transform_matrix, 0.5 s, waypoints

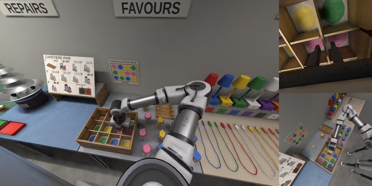R 493 223 819, -2 -1 -100, 17 -99 1, 28. Base. Camera 249 26 1413, 70 23 -67, 31 -95 0
matrix: 0.985 0.170 -0.018 0.493 0.170 -0.985 -0.009 0.223 -0.019 0.006 -1.000 0.819; gripper: 0.028
base: 0.000 0.000 0.000

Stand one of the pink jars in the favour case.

matrix: 0.985 0.170 -0.018 0.493 0.170 -0.985 -0.010 0.223 -0.019 0.007 -1.000 0.912
